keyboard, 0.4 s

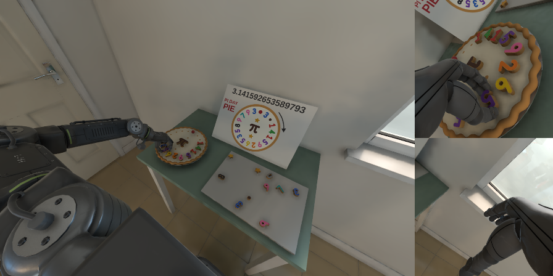R 528 259 124, 0 100 0, 57 0 82, 81, tips 13 -10 103, 18 89 104, 3 90 105, -11 90 102, -24 88 86. L -207 533 476, 0 100 0, -86 0 -51, 27, tips 13 -19 104, 20 -58 105, 5 -59 106, -8 -35 50, -18 -34 45. Base. Camera 587, 0 69 72, 100 0 0

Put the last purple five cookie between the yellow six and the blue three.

L> r2 z2 thumb -1 7 1 index 1 -5 1 middle 0 -4 1
